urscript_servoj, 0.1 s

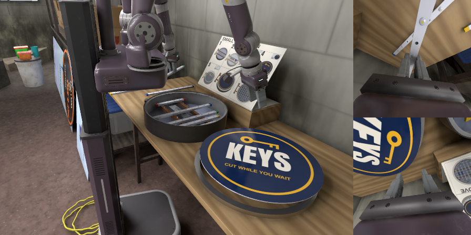R joints 12 4 61 88 47 7 -59, 457 -254 202, 37 1 -93, -1 100 1, 50. L joints 44 -4 85 80 59 -1 -55, 306 430 136, 23 24 -95, -74 68 -1, 17. Torso joints 871. Base. Camera -41 -923 530, 24 85 -46, 97 -26 2
servoj([0.2124, 0.0684, 1.0734, 1.5437, 0.8246, 0.1189, -1.0229]) # right
rq_move(120) # right
servoj([0.7683, -0.0680, 1.4869, 1.3961, 1.0258, -0.0131, -0.9671]) # left
rq_move(209) # left
set_torso([0.871])
set_base([0.000, 0.000, 0.0000])

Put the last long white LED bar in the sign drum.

servoj([0.2117, 0.0685, 1.0737, 1.5429, 0.8253, 0.1187, -1.0228]) # right
servoj([0.7865, -0.0932, 1.5048, 1.4040, 0.9995, 0.0049, -0.9882]) # left
rq_move(255) # left
set_base([0.000, 0.000, 0.0001])
